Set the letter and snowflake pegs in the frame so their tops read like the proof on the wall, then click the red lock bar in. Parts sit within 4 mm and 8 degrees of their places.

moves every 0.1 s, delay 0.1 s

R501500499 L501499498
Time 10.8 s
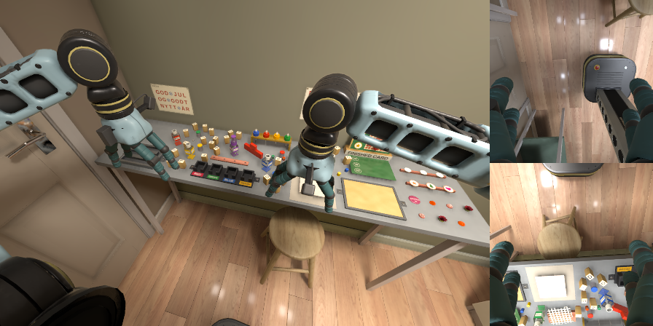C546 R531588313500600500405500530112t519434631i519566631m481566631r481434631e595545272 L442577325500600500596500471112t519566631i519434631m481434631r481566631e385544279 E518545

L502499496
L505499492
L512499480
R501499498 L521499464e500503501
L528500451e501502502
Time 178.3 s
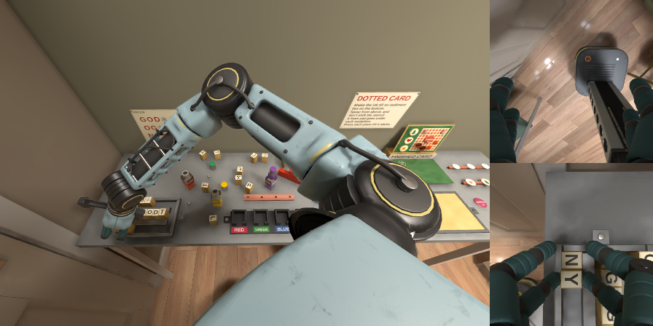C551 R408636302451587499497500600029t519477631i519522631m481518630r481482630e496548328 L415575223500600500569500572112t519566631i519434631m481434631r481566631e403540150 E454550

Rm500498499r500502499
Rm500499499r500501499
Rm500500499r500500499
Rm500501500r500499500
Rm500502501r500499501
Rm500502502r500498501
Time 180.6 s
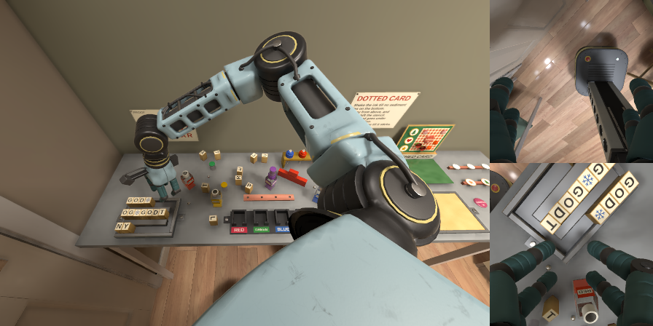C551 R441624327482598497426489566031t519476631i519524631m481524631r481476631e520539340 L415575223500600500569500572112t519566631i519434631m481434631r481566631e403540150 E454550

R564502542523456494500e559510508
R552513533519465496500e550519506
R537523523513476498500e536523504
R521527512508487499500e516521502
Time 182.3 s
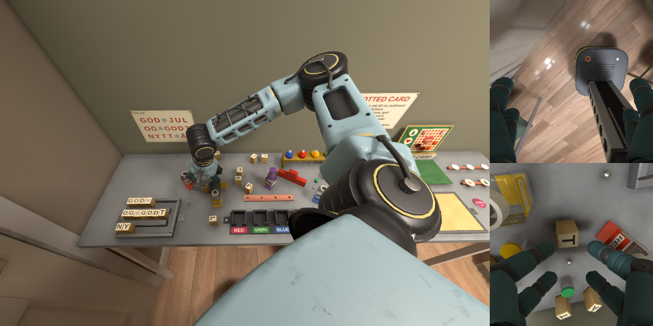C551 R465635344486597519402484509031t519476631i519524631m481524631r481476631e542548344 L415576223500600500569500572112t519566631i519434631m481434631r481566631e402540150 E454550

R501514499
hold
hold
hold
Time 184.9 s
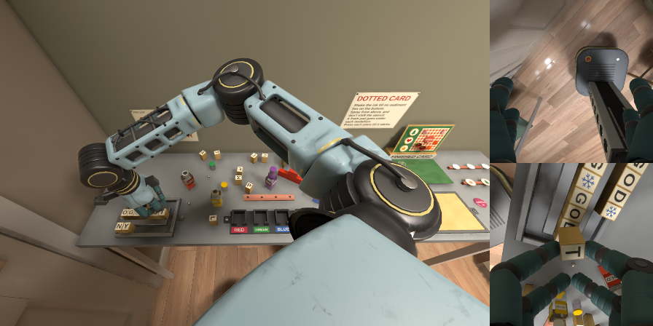C551 R433625312508598516466488593020t519483631i519518631m481508628r481491628e497548329 L415575223500600500569500572112t519566631i519434631m481434631r481566631e403540150 E454550

R479522478499521502500
R491521491
R498514498
hold
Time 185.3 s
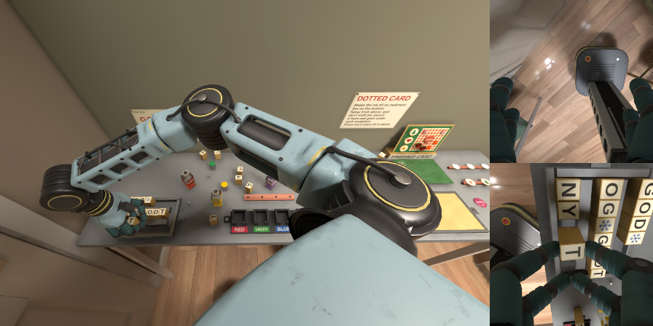C551 R423630302512599512497488599020t519483631i519518631m481508628r481491628e487554319 L415575223500600500569500572112t519566631i519434631m481434631r481566631e403539150 E454550

hold
hold
hold
hold
hold
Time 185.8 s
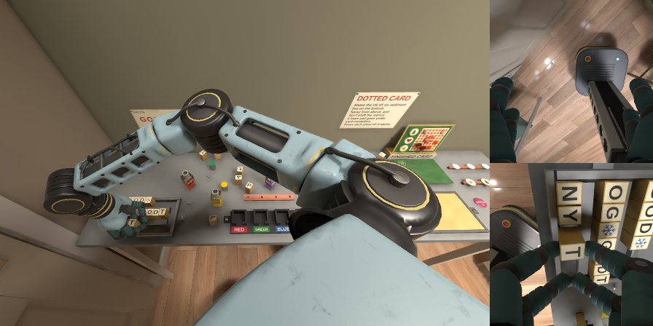C551 R423632302511599512498488599020t519483631i519518631m481508628r481491628e486555319 L415575223500600500569500572112t519566631i519434631m481434631r481566631e403540150 E454550

R502500501
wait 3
R501500500
R500501500
R500504500
R500508499
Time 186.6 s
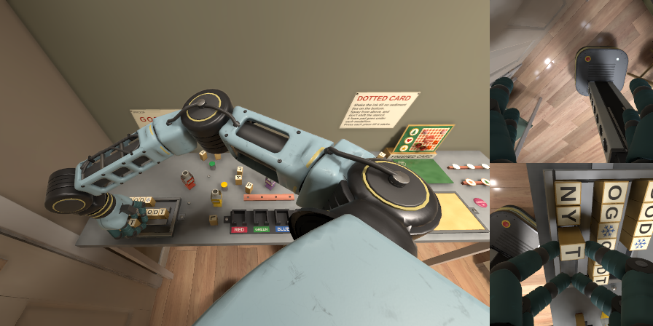C551 R423633302511599512498488599020t519483631i519518631m481508628r481491628e486555319 L415575223500600500569500572112t519566631i519434631m481434631r481566631e403540150 E454550

R501512499
R500514500
R499512500
R496508500
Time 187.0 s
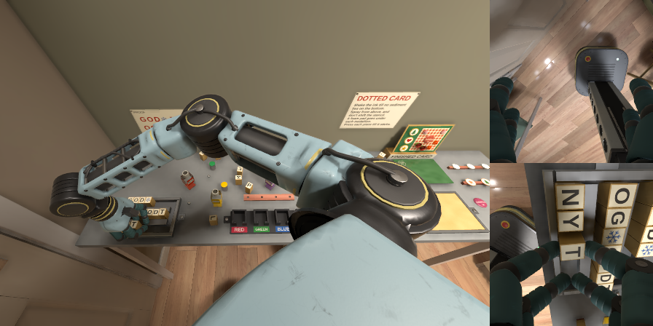C551 R422637302511599512498488599019t519483631i519519631m481508628r481491628e486557318 L415575223500600500569500572112t519566631i519434631m481434631r481566631e403540150 E454550

R496504500
R497501500
R499500500
hold
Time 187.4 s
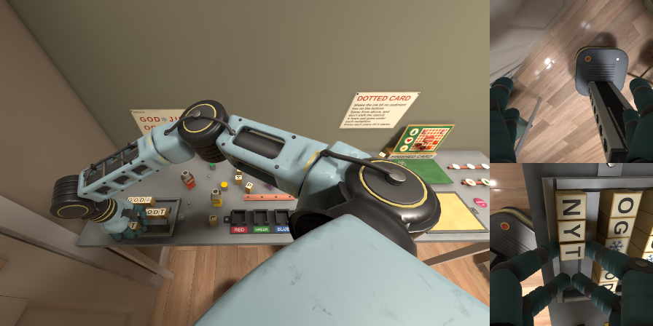C551 R421638302511599512498488599019t519483631i519519631m481508628r481491628e485559316 L415575223500600500569500572112t519566631i519434631m481434631r481566631e403540150 E454550

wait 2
Rt500503499i500495498
Rt500501500i500501500
Rt500498500i500502500m500502500r500498500
Rt500496500i500504500m500505500r500495500
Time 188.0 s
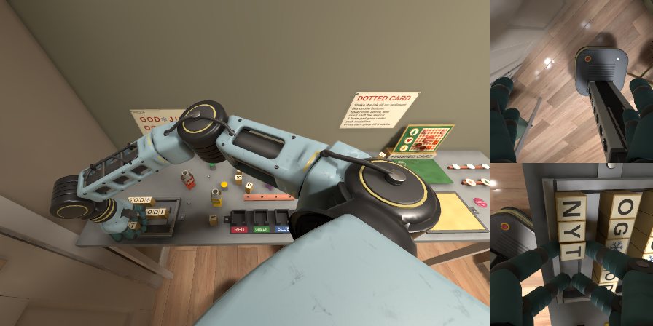C551 R421638302511599512498488599022t519482631i519520631m481508628r481491628e484559316 L415575223500600500569500572112t519566631i519434631m481434631r481566631e403540150 E454550

Rt500494500i500505500m500510502r500491502
Ri500503500m500511502r500490502
Rt500498500i500501500m500510503r500491503
hold
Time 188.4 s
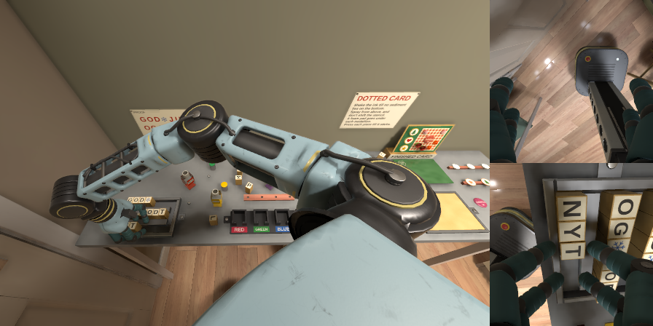C551 R421638302511599512498488599031t519477631i519524631m481517629r481483629e484559316 L415575223500600500569500572112t519566631i519434631m481434631r481566631e403540150 E454550

R501499500i500499500m500504501r500496501
R501498499
R501495499m500502500r500498500
R501491499
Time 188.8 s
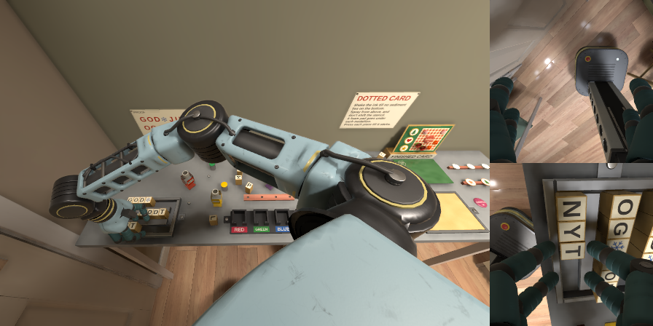C551 R421638302511599512498488599030t519477631i519523631m481522631r481478631e484559316 L415575223500600500569500572112t519566631i519434631m481434631r481566631e403540150 E454550

R503482501
R507469504500499500500e505481509
R517465514500496499500e514476519
R532470526499491497500e527475529
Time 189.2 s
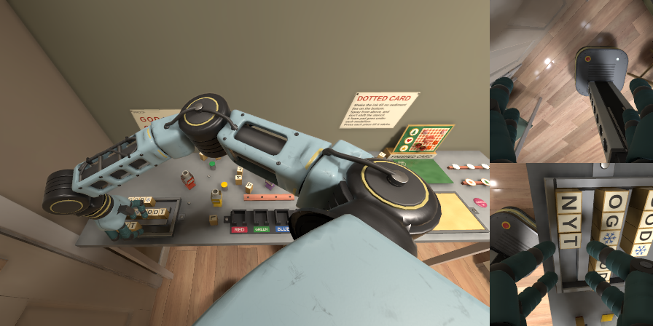C551 R421632303511599512497488599030t519477631i519523631m481523631r481477631e485557318 L415575223500600500569500572112t519566631i519434631m481434631r481566631e403540150 E454550

R547482538499487495500
R558491547498484494500
R565497552498482493500
R568500553499481493500e557490535
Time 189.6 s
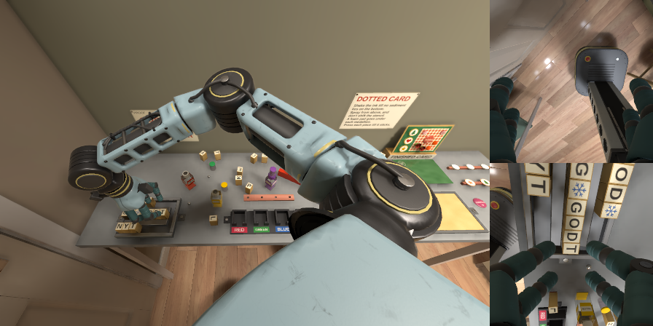C551 R435626314513598513483490598030t519477631i519523631m481523631r481477631e495550328 L415576223500600500569500572112t519566631i519434631m481434631r481566631e403540150 E454550

R569501553499481492500
R569501554500481492500
R569501554500480492500
R569501554500480492500e561494515
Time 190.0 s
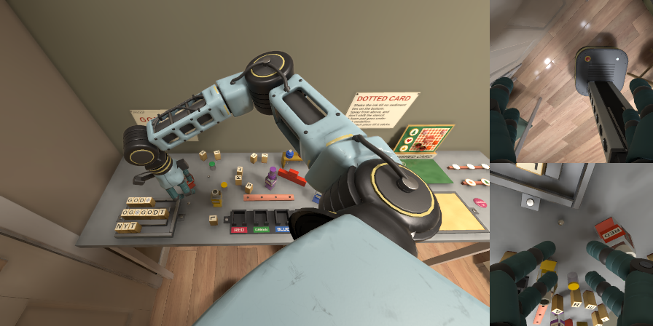C551 R456626331517597515463492592030t519477631i519523631m481523631r481477631e514547339 L415575223500600500569500572112t519566631i519434631m481434631r481566631e403540150 E454550

R570502554500480492500
R570501554501480492500
R570501554501480492500
R570502554502480492500
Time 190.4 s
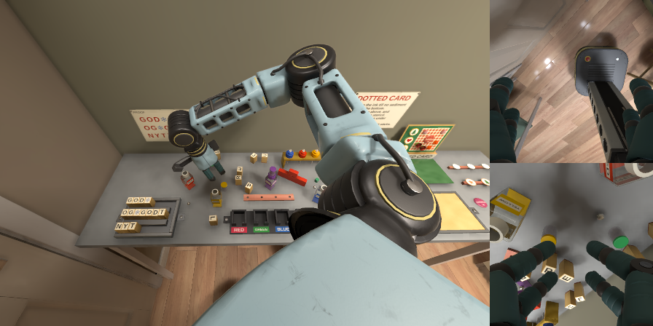C551 R477626348520596520443495582030t519477631i519523631m481523631r481477631e534545343 L415575223500600500569500572112t519566631i519434631m481434631r481566631e402540150 E454550

R569507553502481493500
R567515551503482493500
R557520543503484494500
R542522531503488495500
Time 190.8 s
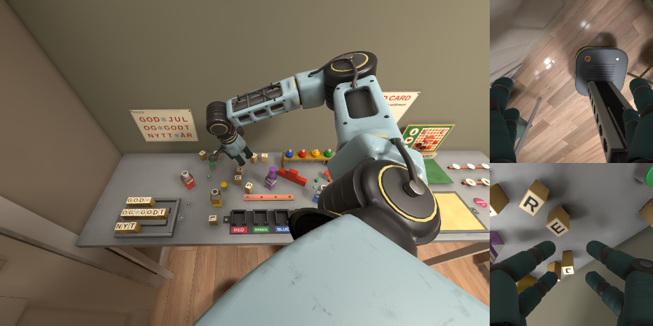C551 R497629365522594526427498569030t519477631i519523631m481523631r481477631e553547342 L415575223500600500569500572112t519566631i519434631m481434631r481566631e402540150 E454550

R526517518
R513511508
hold
R502501501
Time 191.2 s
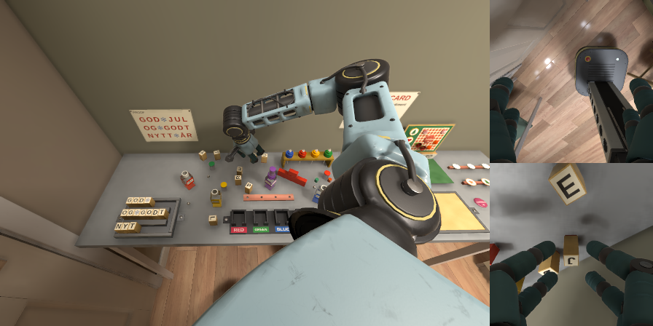C551 R505634372523593529422500562030t519477631i519523631m481523631r481477631e560550340 L415575223500600500569500572112t519566631i519434631m481434631r481566631e402540150 E454550

hold
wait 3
R500499498
hold
R499500498
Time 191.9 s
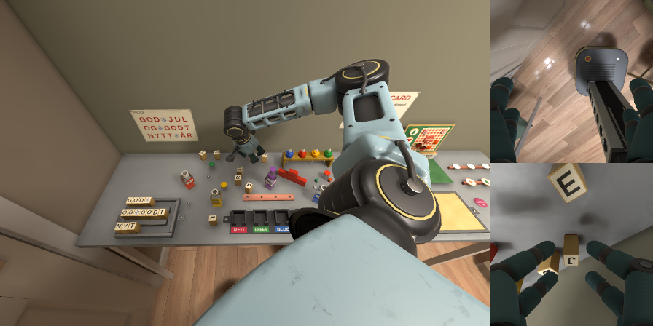C551 R506634372523593530422500562030t519477631i519523631m481523631r481477631e560550340 L415575223500600500569500572112t519566631i519434631m481434631r481566631e402540150 E454550

hold
R500500499
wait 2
R501502499
R501505499500499500500
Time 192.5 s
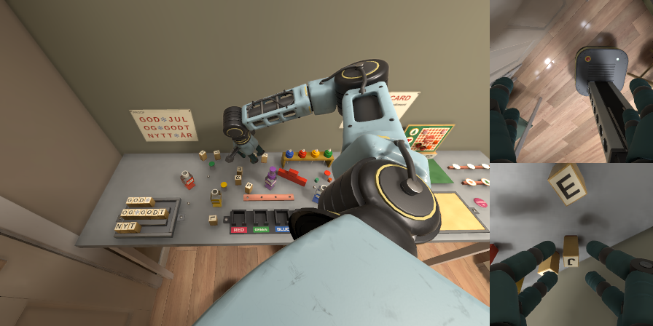C551 R505634372523593530422500562030t519477631i519523631m481523631r481477631e560550340 L415575223500600500569500572112t519566631i519434631m481434631r481566631e402540150 E454550

R500512499
R500518499
R500518499
R500514499
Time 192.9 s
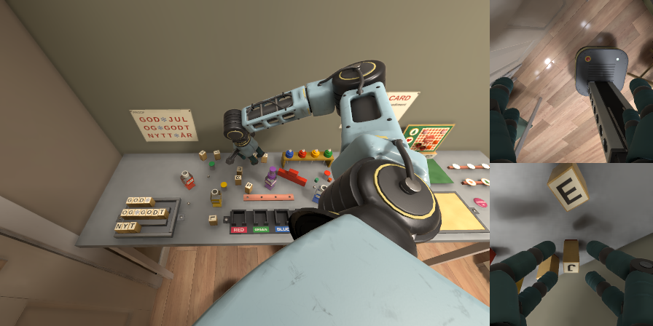C551 R505637372523593530421500562030t519477631i519523631m481523631r481477631e559551341 L415575223500600500569500572112t519566631i519434631m481434631r481566631e402540150 E454550

hold
R501503499
hold
hold
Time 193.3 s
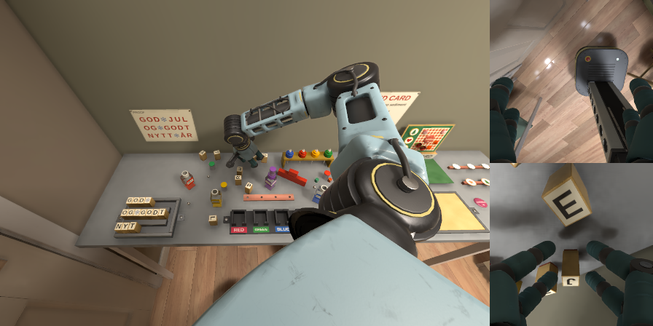C551 R505641372523593530421500562030t519477631i519523631m481523631r481477631e558552341 L415575223500600500569500572112t519566631i519434631m481434631r481566631e402540150 E454550

hold
Rt500505500i500495500m500496500r500504500
hold
Rt500505500i500495500m500496500r500504500
Rt500505500i500495500m500496500r500504500
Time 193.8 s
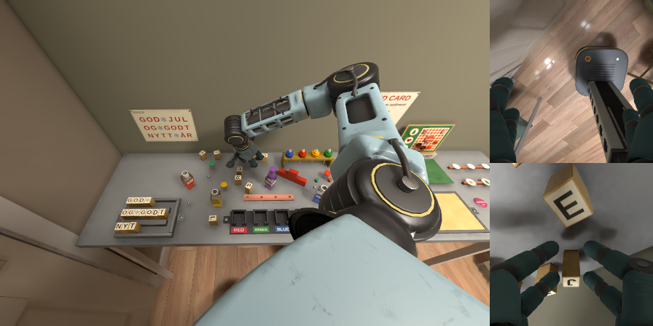C551 R505641372523593530421500562022t519481631i519519631m481520631r481480631e558552341 L415575223500600500569500572112t519566631i519434631m481434631r481566631e402540150 E454550

Rt500504500i500496500m500496500r500504500
Rt500503500m500496500r500504500
Rt500502499i500498499m500498499r500502499
Rt500504498i500493498m500494498r500506498
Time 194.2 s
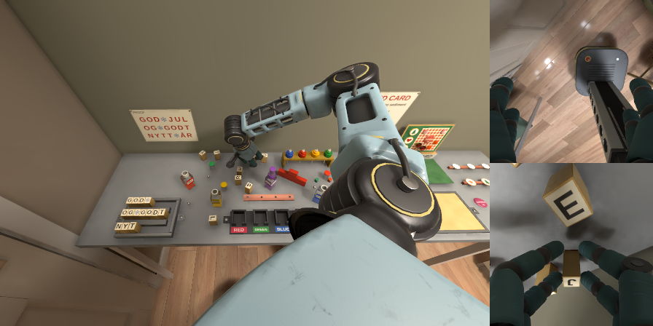C551 R505641372523593530421500562013t519485631i519515631m481517631r481483631e558552341 L415575223500600500569500572112t519566631i519434631m481434631r481566631e402540150 E454550

R500497499t500506498i500491497m500491497r500509497
R498492499r500509497
R487480498500497500500t500503499i500495498
R471464497500494500500t500495502i500506503m500498501r500502501
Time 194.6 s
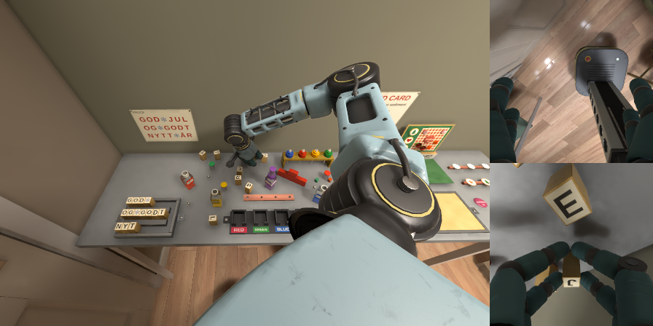C551 R505640372523593530421500562000t519491629i519507628m481516630r481484630e558552341 L415575223500600500569500572112t519566631i519434631m481434631r481566631e402540150 E454550

R451451496500489500500
R434446495500486500500
R423453494500483500500m500497500r500504500
R418467493500482500500i500502500m500496499r500504499
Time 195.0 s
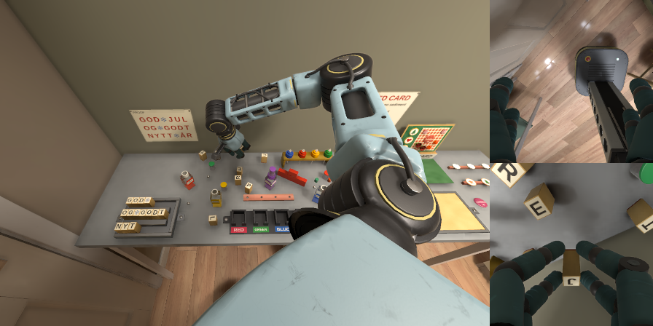C551 R490626371520593532415500552011t519486631i519513631m481516632r481483632e552548342 L415575223500600500569500572112t519566631i519434631m481434631r481566631e402540150 E454550

R417482489500482500500
R419492483500482501500m500495499r500505498
R423497474500481501500e436500492
R427499464500481501500m500494498r500505498e440501488
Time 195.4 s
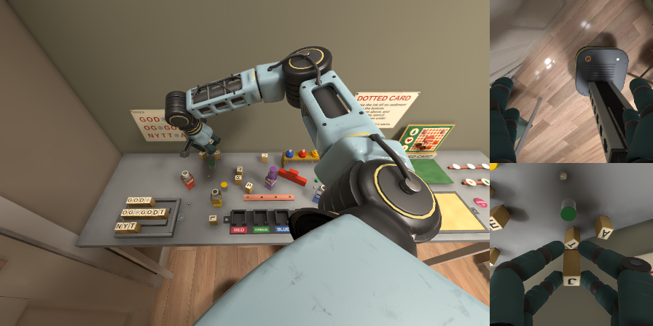C551 R464620367514593535406501535012t519486631i519514631m481516632r481484632e532546343 L415575223500600500569500572112t519566631i519434631m481434631r481566631e402540150 E454550

R430505455501481501500r500505498e442504484
R432514449501481501500e443510480
R435528447500481501500m500493498r500506498e441518475
R438542448500482501500m500493498e442526469
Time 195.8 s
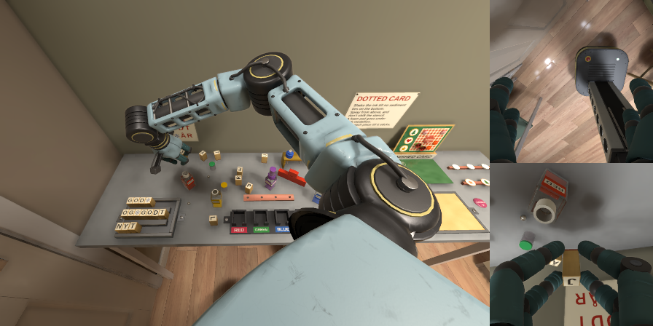C551 R441622354506593537401501515012t519486631i519514631m481516632r481484632e513547339 L415576223500600500569500572112t519566631i519434631m481434631r481566631e402540150 E454550

R448546456500485501500m500493497r500507497
R463538468500489501500
R479525481500493502500m500493497
R492513491m500492497r500508497
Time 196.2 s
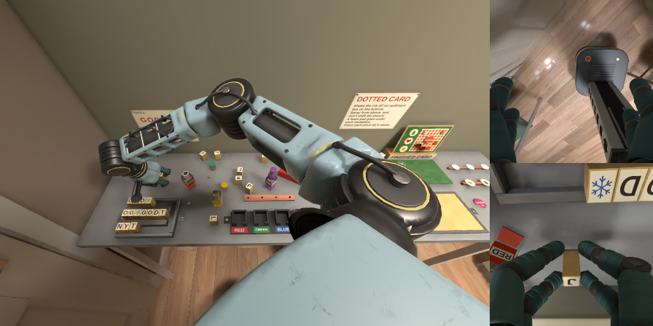C551 R425635340501593538400501499012t519486631i519514631m481516632r481484631e497555329 L415576223500600500569500572112t519566631i519434631m481434631r481566631e403540150 E454550

hold
Rm500492497
R501500500500500500500r500509497
R501500500m500491497
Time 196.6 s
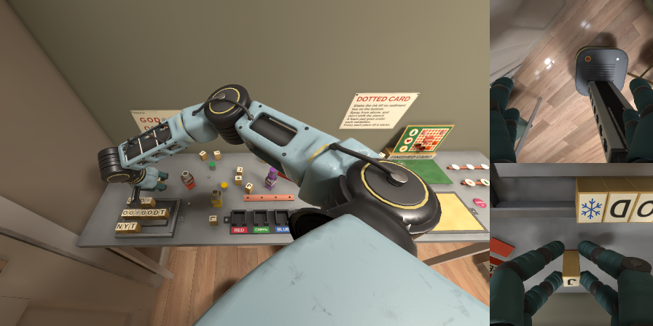C551 R423637339498593538400499497012t519486631i519514631m481515631r481484631e495557328 L415576223500600500569500572112t519566631i519434631m481434631r481566631e403540150 E454550

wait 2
Rr500510497
Rm500491496
R502499501m500490496
Rr500511497
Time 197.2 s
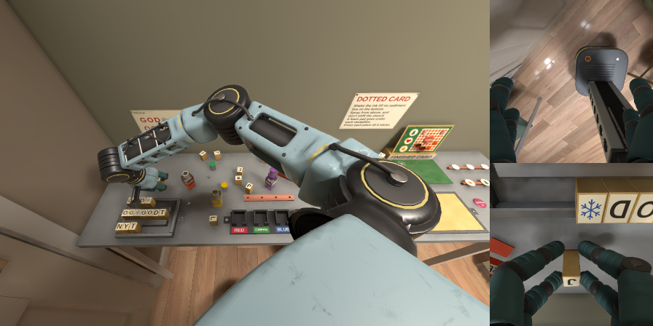C551 R423637339499593538400500497012t519486631i519514631m481515631r481484631e495558327 L415576223500600500569500572112t519566631i519434631m481434631r481566631e403540150 E454550

R502499501
Rr500511496
Rm500489496
Rr500512496
hold
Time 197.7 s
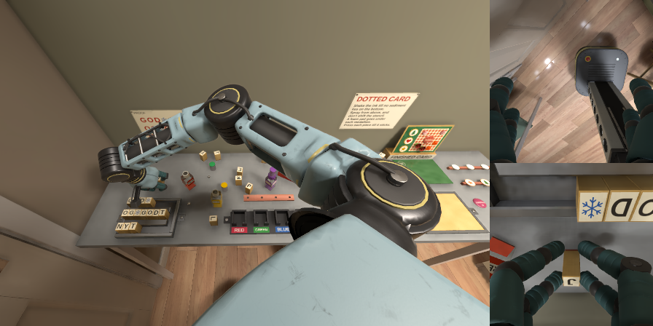C551 R424637339499593538400500497012t519486631i519514631m481515631r481485632e495558328 L415576223500600500569500572112t519566631i519434631m481434631r481566631e403540150 E454550

Rr500512495
R502501500
R502503500m500488496
R502507499500501500500r500513495
R501510499
R501510499
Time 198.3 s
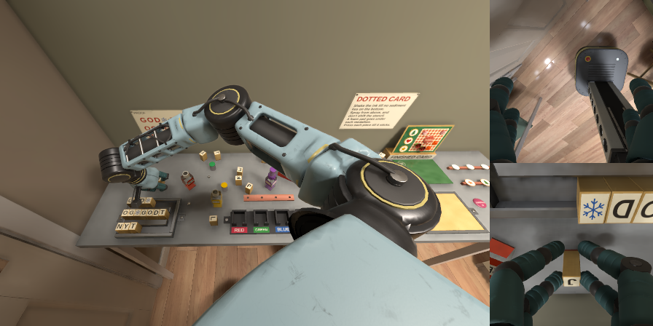C551 R424638339499593538400500497012t519486631i519514631m481516631r481485631e495558327 L415576223500600500569500572112t519566631i519434631m481434631r481566631e403540150 E454550

R501508500m500487496
R501505500
hold
Rm500486495
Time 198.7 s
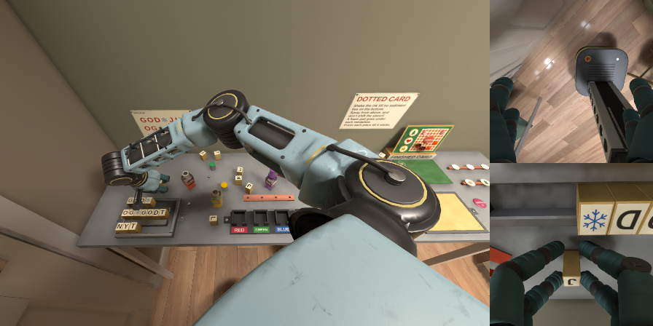C551 R424641339499593538400500498012t519486631i519514631m481515632r481485631e494560327 L415576223500600500569500572112t519566631i519434631m481434631r481566631e403540150 E454550

Rr500514494
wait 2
Rt500492500i500508500m500494496r500506496
Rm500495496r500504496
Rt500494500i500506500m500496496r500503496
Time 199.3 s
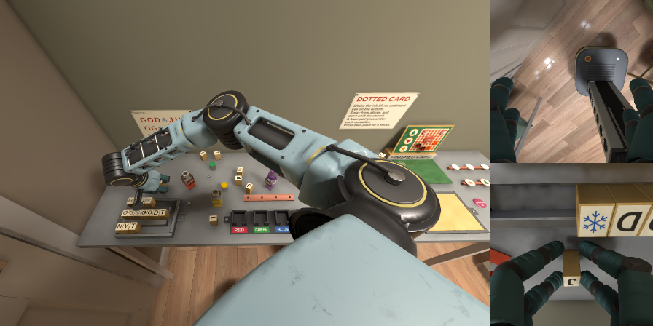C551 R424641339499593538400500498015t519484631i519516631m481516632r481485631e494560327 L415576223500600500569500572112t519566631i519434631m481434631r481566631e403540150 E454550

Rm500497497r500503497
Rm500498498r500502498
Rm500500499r500501499
Rm500500499r500500499
R502499500m500501500r500499500
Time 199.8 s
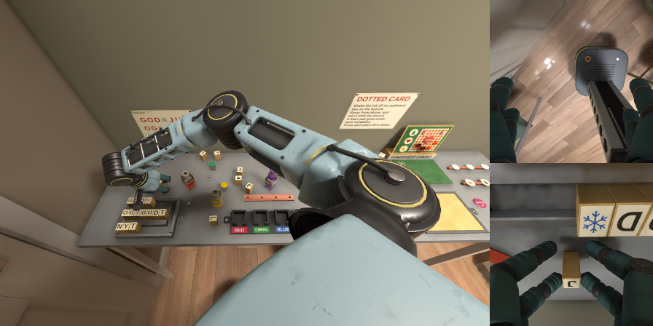C551 R424641339499593538400500498027t519478631i519521631m481517629r481483629e494560327 L415576223500600500569500572112t519566631i519434631m481434631r481566631e403540150 E454550

Rm500502500r500498501
R502498500m500502501
Rm500503502r500497502
R501498500m500503502r500497502
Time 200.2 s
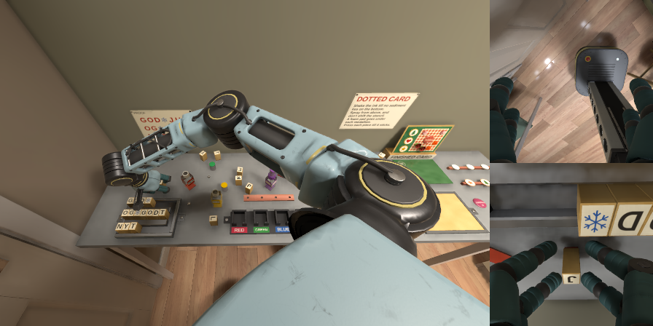C551 R424641339499593538400500498027t519478631i519521631m481519629r481481629e494560327 L415576223500600500569500572112t519566631i519434631m481434631r481566631e403540150 E454550

R501496500500501500500
R501493500499503500500m500502501
R499487500494510501500r500499500
R497480501488522502500
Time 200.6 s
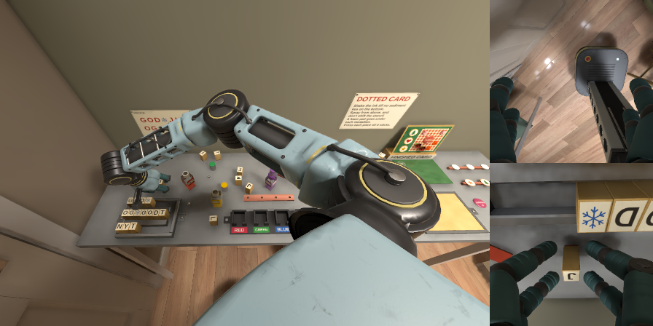C551 R424640339500593537400500500027t519478631i519521631m481521631r481479631e494560327 L415576223500600500569500572112t519566631i519434631m481434631r481566631e403540150 E454550

R495478503481536504500
R493481505476547508500
R494487507473554512500e501506500
R495492508473557517500
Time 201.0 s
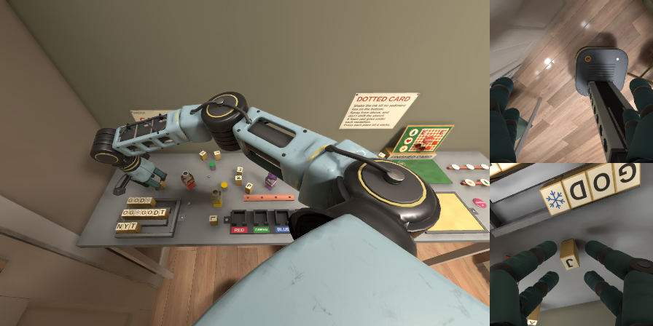C551 R422634340505598517407499537027t519478631i519521631m481522631r481478631e493560326 L415576223500600500569500572112t519566631i519434631m481434631r481566631e403540150 E454550

R498494509476558521500
R499494510479559525500
R502495510484557527500
R504495509488554528500e558503530
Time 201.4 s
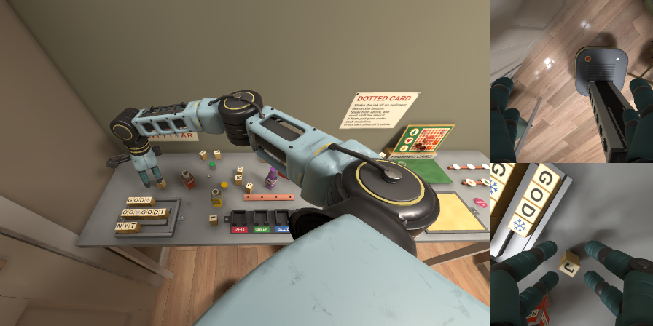C551 R420632342485599493449499586027t519478631i519521631m481522631r481478631e500562331 L415575223500600500569500572112t519566631i519434631m481434631r481566631e403540150 E454550

R504495506492545524500
R504496502495532518500
R503498500497519511500
hold
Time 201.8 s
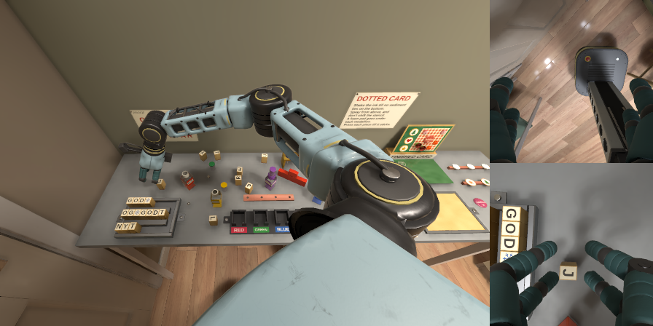C551 R420630344459591498494500600027t519478631i519521631m481522631r481478631e516562339 L415575223500600500569500572112t519566631i519434631m481434631r481566631e402540150 E454550

hold
hold
hold
hold
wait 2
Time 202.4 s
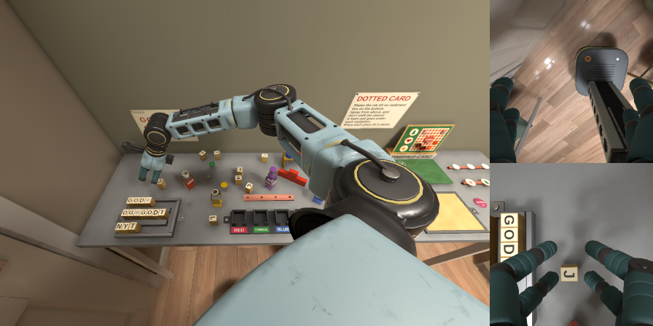C551 R420631344456590499499500600027t519478631i519521631m481522631r481478631e519563340 L415575223500600500569500572112t519566631i519434631m481434631r481566631e402540150 E454550

R500499499
hold
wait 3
R502502498501499500500t500498500i500502500m500502500r500498500
R502506497501498500500
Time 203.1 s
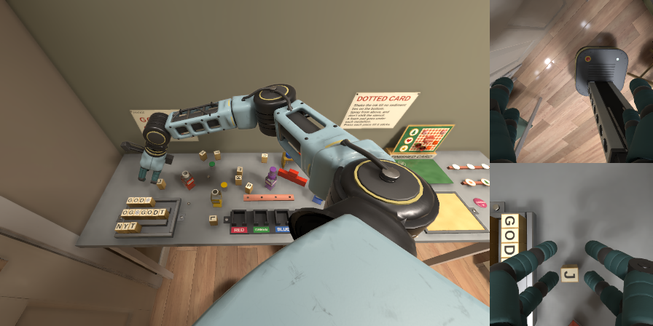C551 R420630344456590499499500600027t519478631i519521631m481522631r481478631e518562340 L415575223500600500569500572112t519566631i519434631m481434631r481566631e402540150 E454550

R502513497i500502500
R501519497500498500500
R501518498
R501515499
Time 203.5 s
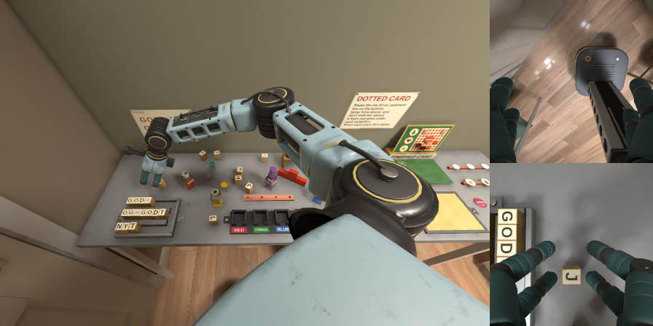C551 R420635343456590499497500600031t519476631i519524631m481524631r481476631e518564339 L415575223500600500569500572112t519566631i519434631m481434631r481566631e402540150 E454550

hold
hold
hold
hold
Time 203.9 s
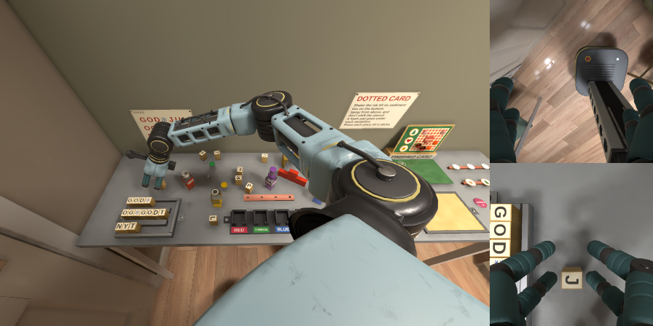C551 R420638343456590499496500600031t519476631i519524631m481524631r481476631e517566339 L415575223500600500569500572112t519566631i519434631m481434631r481566631e402540150 E454550

Rt500505500i500494500m500494500r500505500
hold
Rt500505500m500494500
Rt500504500i500496500m500496500r500504500
Rt500503499i500495498m500495498r500504499
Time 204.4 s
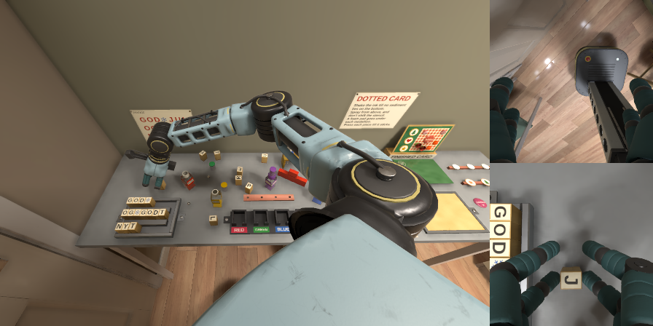C551 R420638343456590499496500600021t519482631i519518631m481519631r481480631e517566339 L415575223500600500569500572112t519566631i519434631m481434631r481566631e402540150 E454550

Rt500505498i500491497m500491496r500509497
Rt500505498i500492497m500490496r500509497
R502496498r500509497
R503490495500500501500
